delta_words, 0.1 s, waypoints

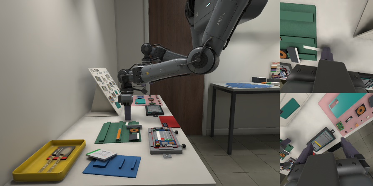R 46 110 1026, 0 100 0, 50 -1 87, 94. L -67 258 791, 0 100 -4, 6 4 100, 0. Base. Camera 273, 0 17 99, 100 3 0

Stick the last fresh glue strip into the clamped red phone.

R right 0 L up 12 near 5 tipaway 0 B499500500
